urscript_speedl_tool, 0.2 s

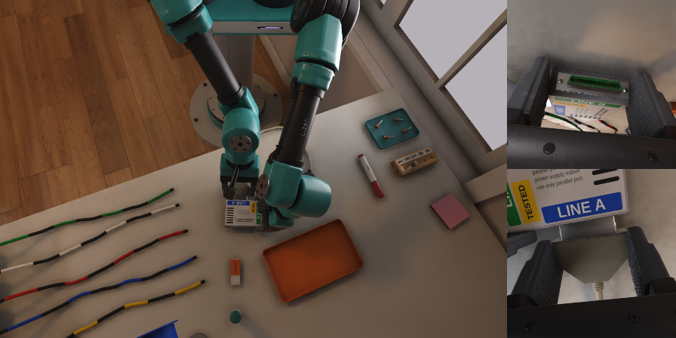R -8 792 257, -2 92 -39, -100 -1 3, 61. L 55 799 189, -43 90 1, -1 0 -100, 70. Camera 821, 4 93 37, 100 -4 0

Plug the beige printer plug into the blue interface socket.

speedl(in_tool([0.021, 0.002, 0.009, 0.01, 0.03, 0.00]), a=5) # right
rq_move(116) # right
speedl(in_tool([-0.001, -0.007, 0.000, 0.03, -0.03, 0.07]), a=5) # left
rq_move(93) # left
